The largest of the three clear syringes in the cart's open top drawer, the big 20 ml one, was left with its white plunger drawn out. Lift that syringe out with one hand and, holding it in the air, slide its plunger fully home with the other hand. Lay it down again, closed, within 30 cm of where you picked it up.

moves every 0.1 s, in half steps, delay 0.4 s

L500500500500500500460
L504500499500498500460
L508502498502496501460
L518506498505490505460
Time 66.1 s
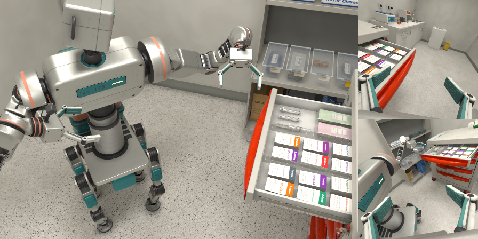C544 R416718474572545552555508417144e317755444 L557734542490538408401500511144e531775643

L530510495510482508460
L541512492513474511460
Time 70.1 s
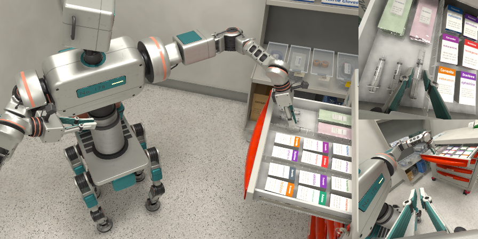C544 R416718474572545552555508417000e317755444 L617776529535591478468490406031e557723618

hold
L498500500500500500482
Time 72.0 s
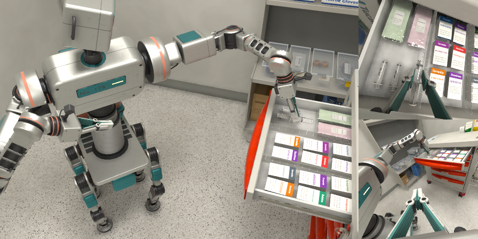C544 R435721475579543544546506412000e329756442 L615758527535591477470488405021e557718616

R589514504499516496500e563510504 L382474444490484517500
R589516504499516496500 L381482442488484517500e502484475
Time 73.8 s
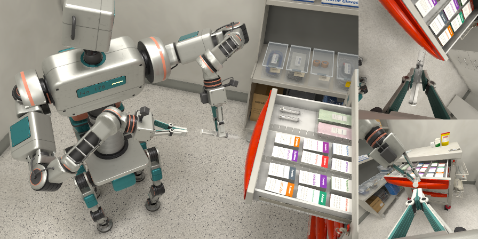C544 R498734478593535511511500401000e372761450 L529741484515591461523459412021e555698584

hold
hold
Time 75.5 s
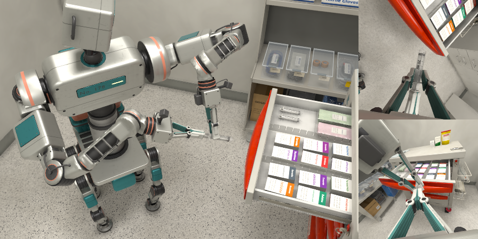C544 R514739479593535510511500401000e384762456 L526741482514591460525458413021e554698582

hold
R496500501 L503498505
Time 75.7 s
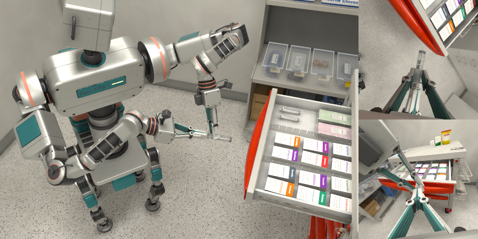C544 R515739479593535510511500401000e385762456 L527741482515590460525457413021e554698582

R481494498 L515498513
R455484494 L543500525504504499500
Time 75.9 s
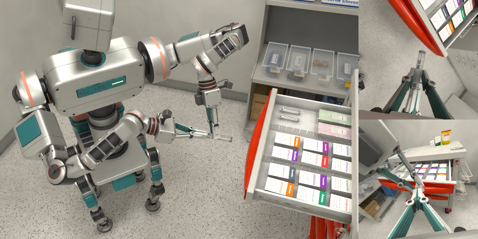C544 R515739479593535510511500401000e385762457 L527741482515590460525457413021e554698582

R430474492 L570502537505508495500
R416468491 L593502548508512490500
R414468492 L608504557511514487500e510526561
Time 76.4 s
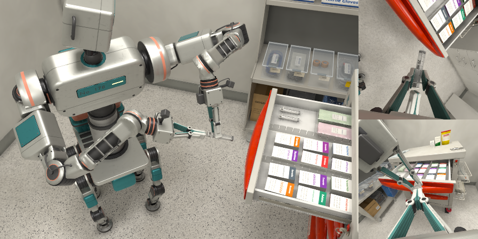C544 R511738479593535510510500401000e381762454 L531741485514591461523458412021e555699587

R475492498 L622504564513518485500
L622504564513516485500
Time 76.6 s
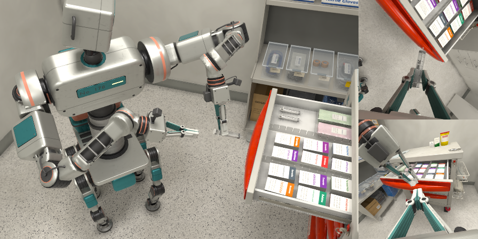C544 R503735478593535509510499401000e375761451 L539741489515591462518459410021e556701593

R496498501 L622502564513516485500e502528545
L622502564512516483500
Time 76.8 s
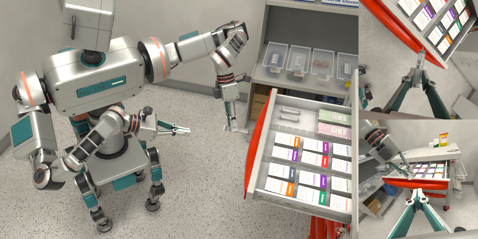C544 R497733477593535509510500401000e372761449 L550741494517592464512462408021e557704598

L622504564512518483500
L621506562512518483500
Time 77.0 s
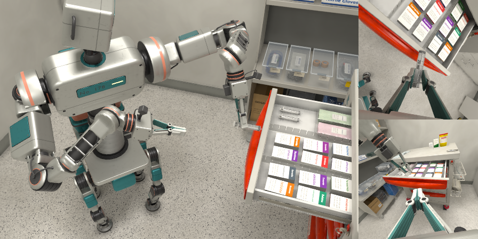C544 R495732477593535510510500401000e371761449 L560742500519592467505465406021e557706603

L619508562513518485500
L619514562513516485500
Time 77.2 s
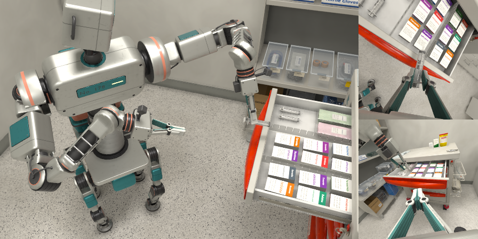C544 R495732477593535510510500401000e371761449 L571742505522593469499468405021e557708607

L617526561513516485500
L613540560512518483500
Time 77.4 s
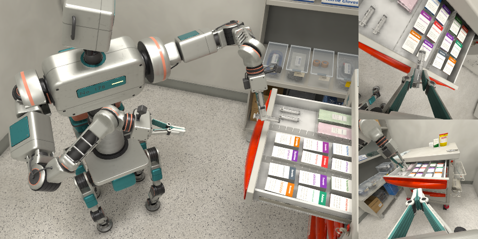C544 R495732477593535510511500401000e371761449 L582742511524592471492472404021e557710610

L603562552512518483500
L587582545510516483500
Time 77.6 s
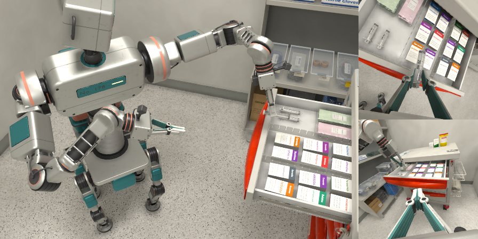C544 R495732477593535510511500401000e371761449 L592743516526593473486476404021e557711612

L559602531509514488500
L533610517506510490500
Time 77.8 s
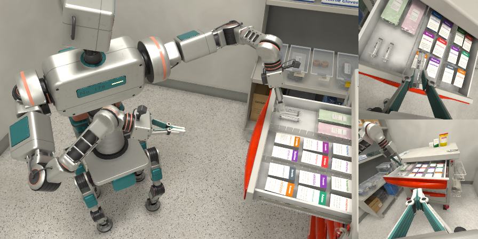C544 R495732477593535510511500401000e371761449 L602746522529592475480480404021e557713614

L514600507
L504580501
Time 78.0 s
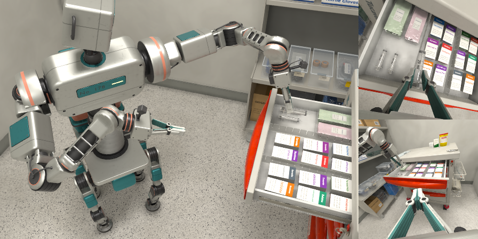C544 R495732477593535510511500401000e371761449 L611751526532592476474485405021e557716616

L500560500
L498546500
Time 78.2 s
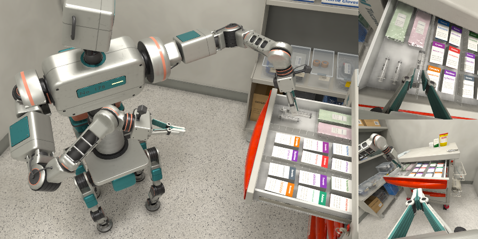C544 R495732477593535510511500401000e371761449 L616760529534591478469489406021e557720618

L498536500
L498528500
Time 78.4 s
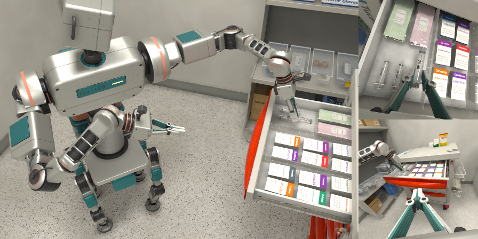C544 R495732477593535510511500401000e371761449 L617769529536591478468490406021e557722619

L500516500
L500508500
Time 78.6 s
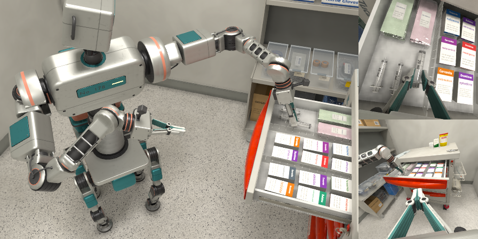C544 R495732477593535510511500401000e371760449 L617774529536591478468490406021e557723619

hold
hold
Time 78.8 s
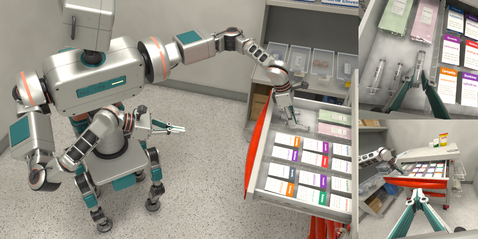C544 R495732477593535510511500401000e371760449 L617777529536591478468490406021e557724620

L500502500500500500513
hold
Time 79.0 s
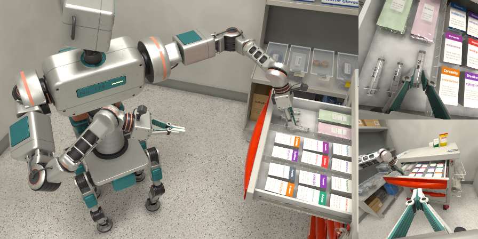C544 R495732477593535510511500401000e371760449 L617778529536591478468489406021e557724620

hold
hold
L500500502
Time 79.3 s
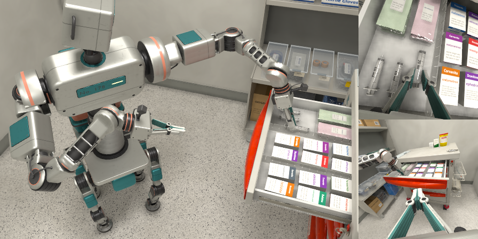C544 R495732477593535510511500401000e371761449 L617778529536591478468489406021e556724620

L499492502
L493480506
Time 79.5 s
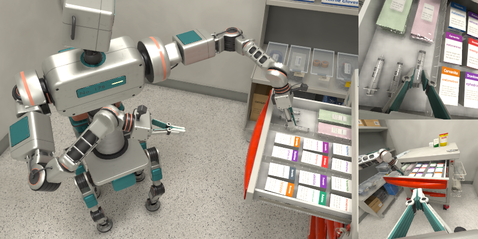C544 R495732477593535510511500401000e371761449 L617778529536591477468489406034e556724620

L484456510
L475436516
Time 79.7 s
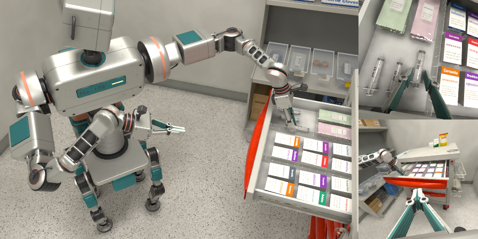C544 R495732477593535510511500401000e371761449 L617778529536591477468489406034e556724620

L466412520
L460398524
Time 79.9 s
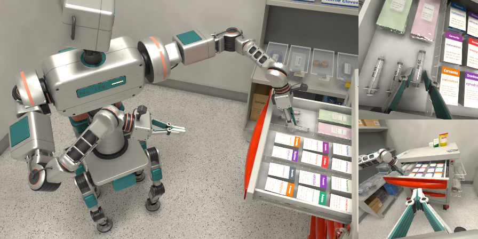C544 R495732477593535510511500401000e371761449 L617778530536591478468489406034e556724620

L458398524
L462408523
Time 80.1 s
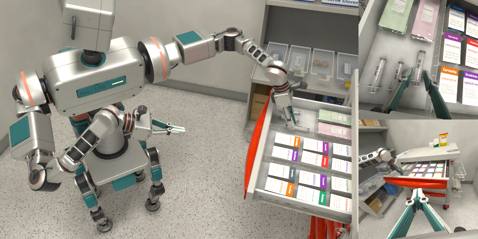C544 R495732477593535510511500401000e371761449 L615774531536591477468489406034e556725622

L472432519
L482454512
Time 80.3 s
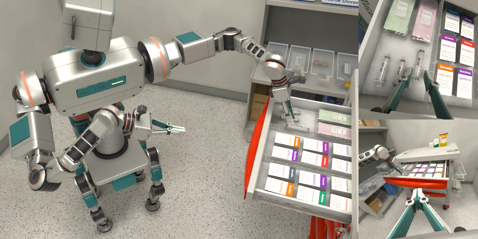C544 R495732477593535510511500401000e371761449 L612766533536591477468489406034e555725623

L491476506
hold
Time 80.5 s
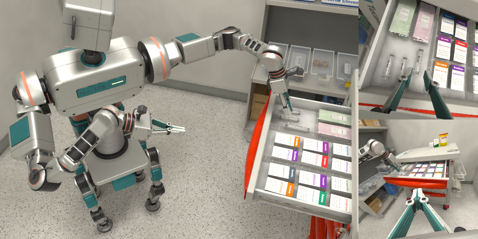C544 R495732477593535510511500401000e371761449 L609757535536590477468489406034e555725624

hold
hold
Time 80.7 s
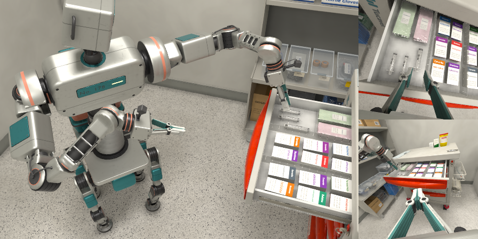C544 R495732477593535510511500401000e371761449 L606751536536590477468489406034e555724624

hold
hold
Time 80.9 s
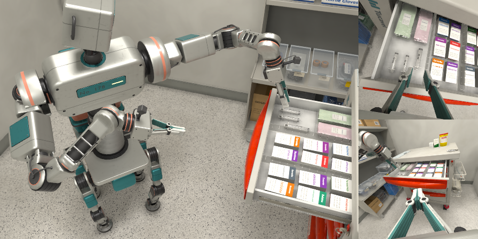C544 R495732477593535510511500401000e371761449 L606749537536591477468489406034e555724624

hold
hold
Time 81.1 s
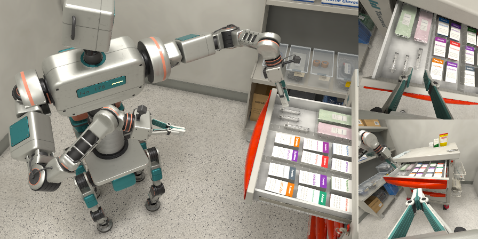C544 R495732477593535510511500401000e371761449 L606749537536591477468489406034e555724624

hold
hold
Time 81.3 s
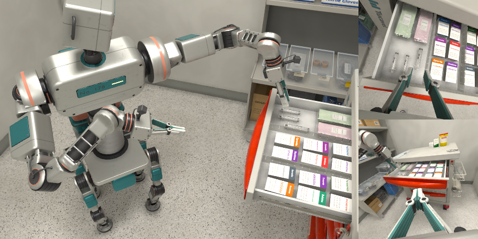C544 R495732477593535510511500401000e371761449 L606749537536591477468489406034e555723624

hold
hold
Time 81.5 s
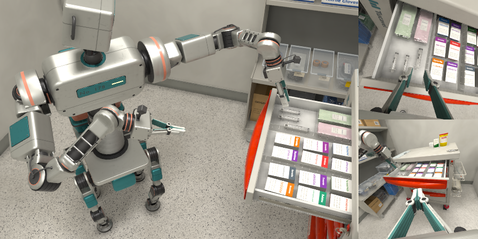C544 R495732477593535510511500401000e371761449 L606749537536591478468489406034e555723624

hold
hold
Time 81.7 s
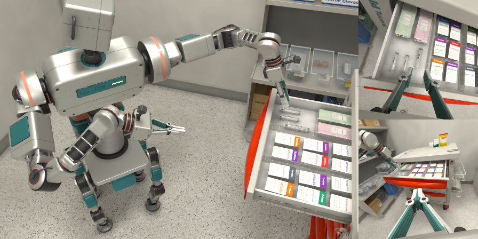C544 R495732477593535510511500401000e371761449 L606749537536591478468489406034e555723624

done
